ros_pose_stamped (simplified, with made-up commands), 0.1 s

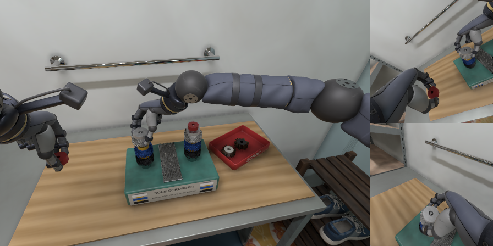R 582 261 208, -13 41 -90, 96 29 0, 48, tips 15 15 124, 24 78 125, 7 79 125, -10 42 56, -22 42 51. L 467 430 284, 0 0 -100, -100 -6 0, 25, tips 15 -26 124, 23 -66 125, 6 -66 126, -10 -43 56, -22 -42 51. Base. Camera 131 268 576, 77 -23 -60, -29 -96 0
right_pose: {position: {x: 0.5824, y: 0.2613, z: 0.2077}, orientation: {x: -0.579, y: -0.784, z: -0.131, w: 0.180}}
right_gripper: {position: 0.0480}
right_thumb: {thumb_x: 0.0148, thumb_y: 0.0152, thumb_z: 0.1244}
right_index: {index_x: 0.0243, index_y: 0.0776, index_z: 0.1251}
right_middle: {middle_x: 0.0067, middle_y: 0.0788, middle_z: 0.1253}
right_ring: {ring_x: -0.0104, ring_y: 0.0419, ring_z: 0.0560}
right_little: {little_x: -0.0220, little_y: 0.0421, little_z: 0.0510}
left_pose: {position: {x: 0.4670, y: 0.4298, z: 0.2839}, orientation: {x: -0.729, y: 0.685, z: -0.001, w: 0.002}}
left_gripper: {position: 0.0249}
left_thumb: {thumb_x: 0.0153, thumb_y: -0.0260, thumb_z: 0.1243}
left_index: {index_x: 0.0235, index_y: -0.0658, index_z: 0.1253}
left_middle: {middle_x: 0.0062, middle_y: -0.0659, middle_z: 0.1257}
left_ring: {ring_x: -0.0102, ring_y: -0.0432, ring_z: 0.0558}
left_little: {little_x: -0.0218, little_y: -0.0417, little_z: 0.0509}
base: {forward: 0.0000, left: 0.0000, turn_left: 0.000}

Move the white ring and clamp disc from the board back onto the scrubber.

right_pose: {position: {x: 0.5826, y: 0.2608, z: 0.1964}, orientation: {x: -0.579, y: -0.784, z: -0.132, w: 0.180}}
right_gripper: {position: 0.0333}
right_thumb: {thumb_x: 0.0153, thumb_y: 0.0291, thumb_z: 0.1225}
right_index: {index_x: 0.0236, index_y: 0.0708, index_z: 0.1242}
right_middle: {middle_x: 0.0065, middle_y: 0.0704, middle_z: 0.1235}
right_ring: {ring_x: -0.0106, ring_y: 0.0422, ring_z: 0.0559}
right_little: {little_x: -0.0216, little_y: 0.0421, little_z: 0.0508}
left_pose: {position: {x: 0.4669, y: 0.4298, z: 0.2840}, orientation: {x: -0.729, y: 0.685, z: -0.001, w: 0.002}}
left_gripper: {position: 0.0101}
left_thumb: {thumb_x: 0.0165, thumb_y: -0.0389, thumb_z: 0.1213}
left_index: {index_x: 0.0220, index_y: -0.0567, index_z: 0.1225}
left_middle: {middle_x: 0.0061, middle_y: -0.0609, middle_z: 0.1240}
left_ring: {ring_x: -0.0106, ring_y: -0.0428, ring_z: 0.0553}
left_little: {little_x: -0.0214, little_y: -0.0416, little_z: 0.0508}
